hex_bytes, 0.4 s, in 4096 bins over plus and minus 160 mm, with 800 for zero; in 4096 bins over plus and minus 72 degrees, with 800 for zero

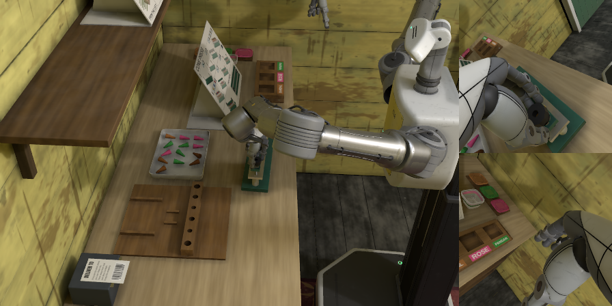R 343 857 1952, 0 100 0, -31 0 95, 104, tips 9 -10 133, 25 112 135, 7 113 135, -11 113 131. L 82 1068 1336, 0 100 -1, -44 -1 -90, 36, tips 14 -25 134, 26 -77 136, 7 -77 136, -11 -44 71. Base. Camera 1189, 0 61 79, 100 0 0

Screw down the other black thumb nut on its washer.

7F68088048008008000008008008008008008008008008008008008007FD7F77FD7FD80F649A6E800800800800800800800800800800800800800800800
